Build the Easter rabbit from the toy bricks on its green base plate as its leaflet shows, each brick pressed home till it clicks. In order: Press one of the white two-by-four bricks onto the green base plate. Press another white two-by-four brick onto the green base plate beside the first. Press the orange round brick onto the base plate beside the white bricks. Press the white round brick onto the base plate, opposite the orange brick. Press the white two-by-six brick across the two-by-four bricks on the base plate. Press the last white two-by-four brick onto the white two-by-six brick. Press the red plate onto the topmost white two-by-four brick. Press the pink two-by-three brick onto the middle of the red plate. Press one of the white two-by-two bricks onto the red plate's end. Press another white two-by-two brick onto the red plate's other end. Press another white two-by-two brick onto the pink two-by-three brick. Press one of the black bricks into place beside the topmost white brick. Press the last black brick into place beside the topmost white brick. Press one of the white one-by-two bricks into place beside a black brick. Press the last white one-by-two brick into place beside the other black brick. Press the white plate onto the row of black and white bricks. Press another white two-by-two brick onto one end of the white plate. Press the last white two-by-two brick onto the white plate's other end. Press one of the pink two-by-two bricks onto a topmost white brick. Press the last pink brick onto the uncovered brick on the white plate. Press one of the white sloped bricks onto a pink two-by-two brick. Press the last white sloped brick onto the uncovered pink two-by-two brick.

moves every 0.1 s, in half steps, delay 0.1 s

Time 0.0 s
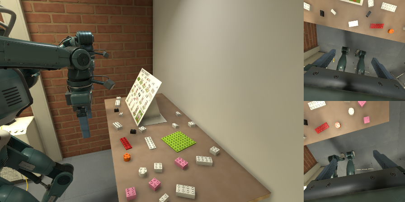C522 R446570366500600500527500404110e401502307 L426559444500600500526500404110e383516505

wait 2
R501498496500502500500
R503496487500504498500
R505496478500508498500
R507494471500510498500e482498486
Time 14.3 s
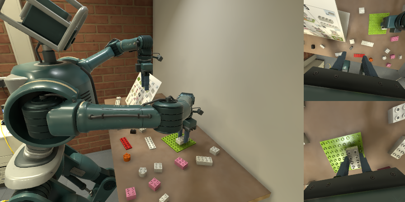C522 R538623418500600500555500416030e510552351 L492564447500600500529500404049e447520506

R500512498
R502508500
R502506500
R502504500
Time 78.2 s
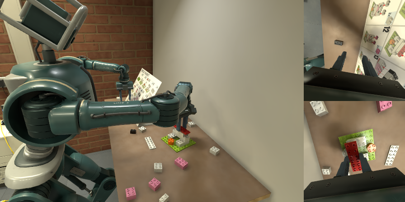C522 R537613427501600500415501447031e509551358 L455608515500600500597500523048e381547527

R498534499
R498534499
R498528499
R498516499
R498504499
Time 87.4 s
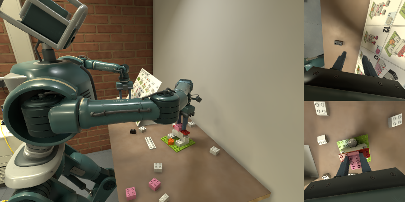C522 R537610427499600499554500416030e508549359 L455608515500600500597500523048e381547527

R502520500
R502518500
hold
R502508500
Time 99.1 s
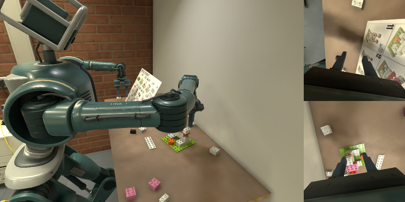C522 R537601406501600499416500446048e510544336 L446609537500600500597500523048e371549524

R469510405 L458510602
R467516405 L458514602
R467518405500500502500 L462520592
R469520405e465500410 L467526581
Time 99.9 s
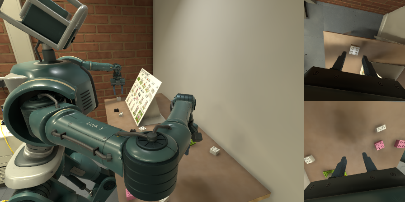C522 R525607368500600500416500446048e498546301 L433617568499600500597501523048e372549525

R481514441 L500510502
R487512458 L500506500
R492506475
R498502490 L500502500
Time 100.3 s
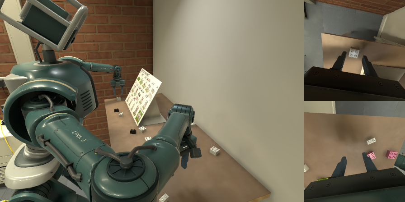C522 R521610356500600500416500446048e489548289 L432619568499600501597501523048e372550525

hold
hold
hold
L500512498500502498500
L498526499
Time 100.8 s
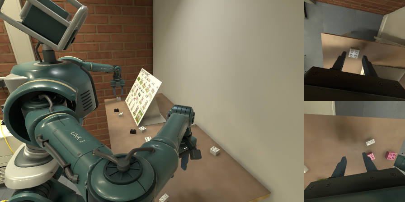C522 R521610356500600500416500446048e489548289 L433619568499600501597501523048e373550525

L498534500500502498500
L500534500
L500526500
L500514500
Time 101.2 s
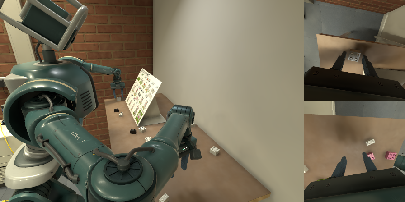C522 R521610356500600500416500446048e489548289 L432626568500600500598500522048e373550525

hold
L500502500
L500500500500500500472
hold
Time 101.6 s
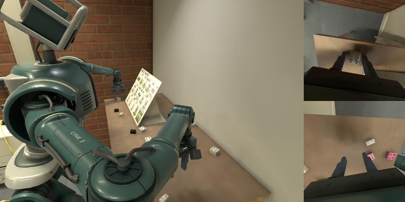C522 R521610356500600500416500446048e489548289 L432628568501600500598499522048e374550525

hold
hold
hold
hold
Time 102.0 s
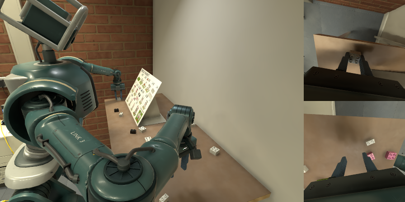C522 R521610356500600500416500446048e489548289 L432628568501600500598499522031e374550525

L500498500
L499486496
L501470487
L502460467500498500500
L504458443500496500500
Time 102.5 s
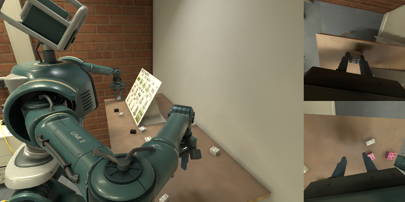C522 R521610356500600500416500446048e489548289 L432623566501600500598499522030e371550524

L510458419500494500500
L514458403500494500500e467510484
L519460398499494502500e481510490
L525462395498494500500e493506496
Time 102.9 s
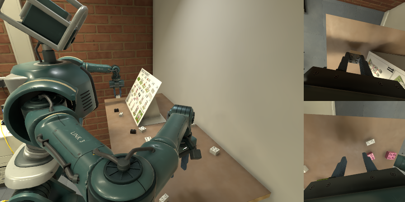C522 R521610356500600500416500446048e489548289 L435614549501600501597499526030e364551521

L529464396498494500500e502500501
L531466397498494500500e517494508
L538468397498494500500e533490514
L540470397498494500500e542490518
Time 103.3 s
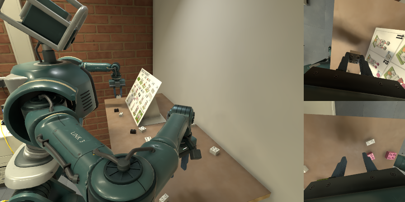C522 R521610356500600500416500446048e489548289 L440608530501600501595499530030e365551521

L545470400498494500500e555488523
L547470401498494500500
L552470404498494500500
L554472406500494500500
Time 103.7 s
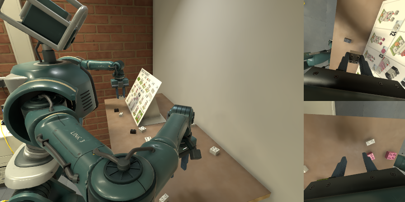C522 R521610356500600500416500446048e489548289 L450601508500600501594499534030e376548526

L559474408500494500500
L562474410500494500500
L566474413498494500500e619462496
L569476414498494500500e622458483
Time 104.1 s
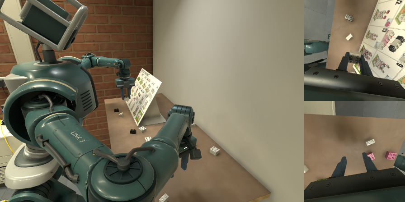C522 R521610356500600500416500446048e489548289 L462595488500600501592500538030e399542529

L574478417500494498500e617462474
L575480421500494498500e611470465
L579482422500494498500e608474456
L580484426500494500500e601474449
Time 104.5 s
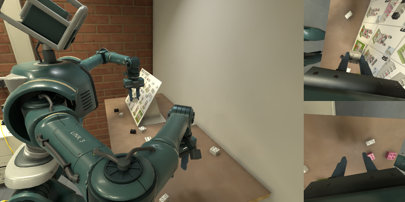C522 R521610356500600500416500446048e489548289 L479590469500600501590500543030e430533522

L576486433500494500500e589482446
L577488439500494498500e579488445
L580494442500496498500e575494439
L588496440500494498500e575496431
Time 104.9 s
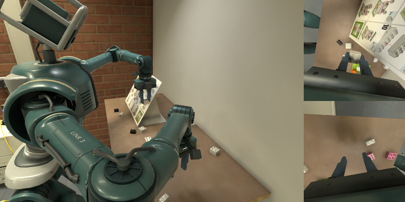C522 R521610356500600500416500446048e489548289 L496587454500600501588500547030e448530509

L596500438500494498500e575500423
L597506444500494498500
L599516450500494498500
L596528455500494498500
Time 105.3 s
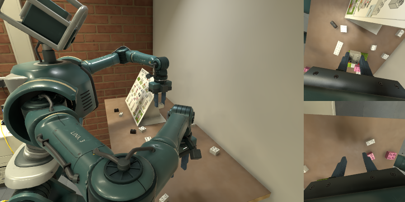C522 R521610356500600500416500446048e489548289 L513588443500600501587500550030e460530497

L582540467
L562546478500496498500
L541546490
L522542496
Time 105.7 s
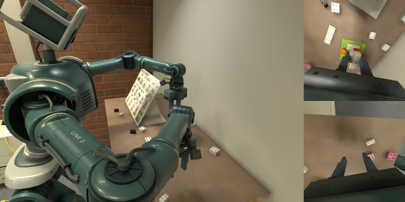C522 R521610356500600500416500446048e489548289 L531596434500600500584500554030e471537479

L509530502
L505518503
L502508501
L500504500
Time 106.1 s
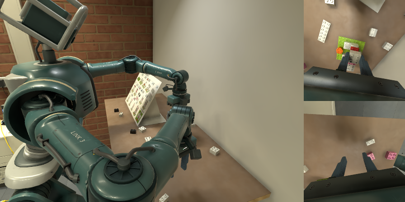C522 R521610356500600500416500446048e489548289 L533601434500600500584500554030e472540478

hold
L500500502500498500500
hold
L500500500
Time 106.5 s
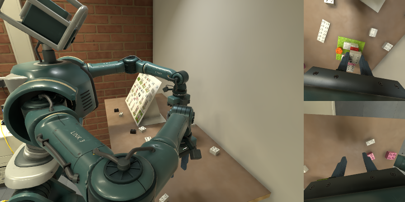C522 R521610356500600500416500446048e489548289 L533602434500600500584500554030e472540478

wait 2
L500508498
L500516498
L500526498
L500528498
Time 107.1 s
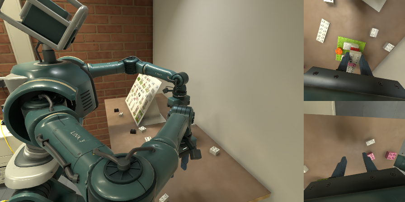C522 R521610356500600500416500446048e489548289 L533605434500600500584500554030e472541478

L500524498
L501516498
L502510500
L502506501
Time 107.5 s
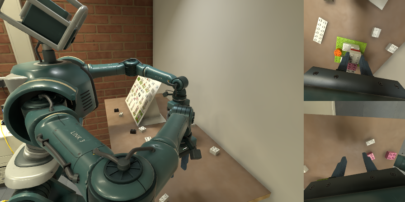C522 R521610356500600500416500446048e489548289 L533609434500600500584500554030e472543477

L500502500
L498500499
L497502497
hold
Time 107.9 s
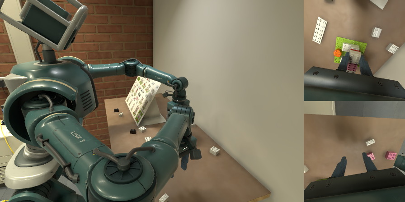C522 R521610356500600500416500446048e489548289 L533609434500600500584499554030e472544477

L500502500
L500504502
L500508502
L500512500
R500500500 L500516500
L500520500
L500518502
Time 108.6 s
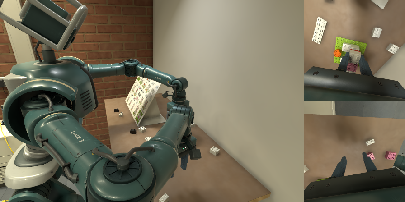C522 R521610356500600500416500446048e489548289 L533610434501600500584499554030e472544477

hold
L500508502
L500502500
L500500500
hold
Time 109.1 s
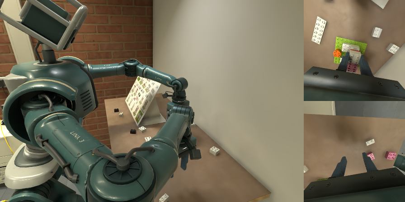C522 R521610356500600500416500446048e489548289 L533610434501600500584499554030e472544478

hold
L500500500500500502510
hold
hold
hold
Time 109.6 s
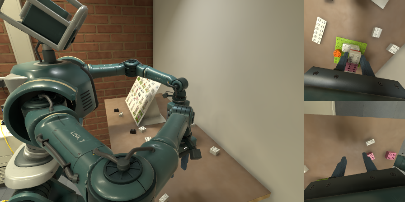C522 R521610356500600500416500446048e489548289 L533610434500600500584500554040e472544477

L500492500
L500476500
L495462503501510498500
L482458509501526498500
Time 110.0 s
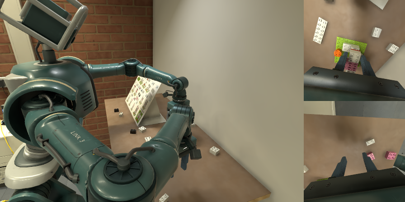C522 R521610356500600500416500446048e489548289 L533607434500600500584500554040e472542478

L463468516503540497508
L443482521503552497500
L430498526504558499500
L424506528506560499500
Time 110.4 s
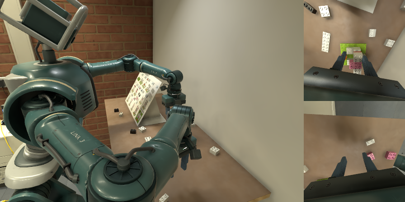C522 R521610356500600500416500446048e489548289 L526601436503600502595497530048e468538486

L424514528506560499500e463490557
L426520527506560500500
L426524527506560500500
L428526527506560500500
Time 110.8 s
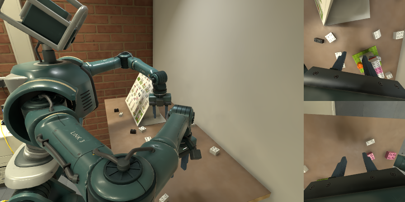C522 R521610356500600500416500446048e489548289 L510604442506600505599495485048e460537498

L430530526509558502500
L432534526509558502500
L439536522509554502500
L451536519507548502500
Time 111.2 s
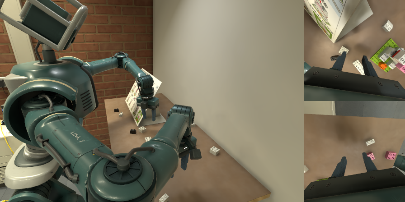C522 R521610356500600500416500446048e489548289 L495610448508599508583497445048e453538507

L466534513505536503500
L479528507504524501500
L488522503502512501500
L496514501
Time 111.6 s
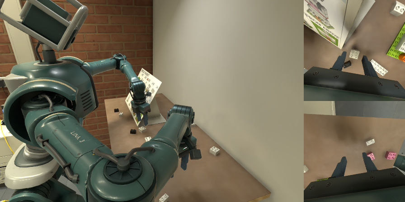C522 R521610356500600500416500446048e489548289 L488617451510599509565501424048e450541510

L500508502500500500500
L500504500
L500502500e501492498
Le501494498
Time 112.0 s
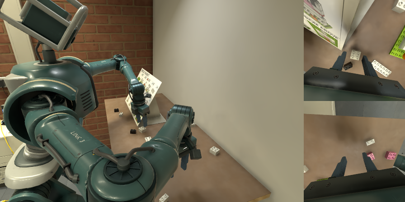C522 R521610356500600500416500446048e489548289 L487619451510599509563501422048e450541510

Re502492500
hold
hold
hold
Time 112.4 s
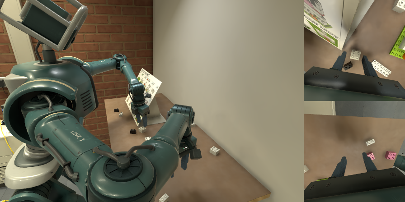C522 R521610356500600500416500446048e489547289 L487619451510599509563501423048e450541510

hold
L500512494
L501526489500502498500
L502536491
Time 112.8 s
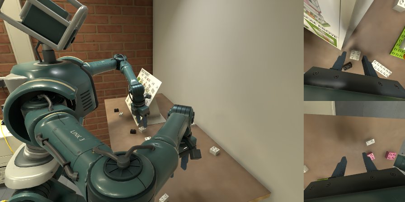C522 R521610356500600500416500446048e489547289 L487622450510599509563501422048e451542509

L501536496
L500526500
L500516500
L500506500
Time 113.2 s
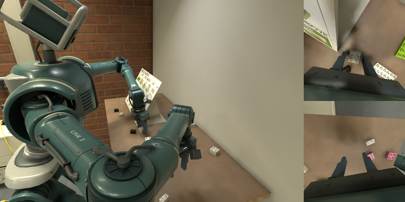C522 R521610356500600500416500446048e489547289 L487627449511599509562500422048e452545509

hold
hold
L500500500500500500472
hold
hold
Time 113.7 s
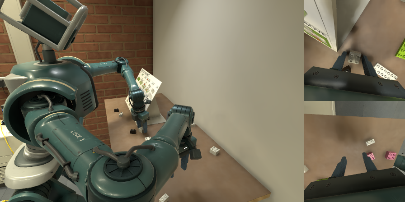C522 R521610356500600500416500446048e489547289 L487628449511599509562500422047e452546509

hold
hold
hold
L500494500
